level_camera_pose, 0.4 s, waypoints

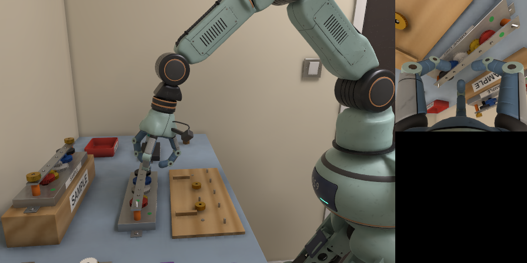R -118 296 691, -23 97 -5, -89 -23 -40, 42, tips 0 -29 133, 25 15 133, -25 14 132. Base. Camera 1236, 0 28 96, 100 -1 0
R470574423477597495411477460042t500500500i500500500m500500500 B500500500

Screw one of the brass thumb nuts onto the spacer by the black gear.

R491579430472596493456481412042t500499500 B499499500
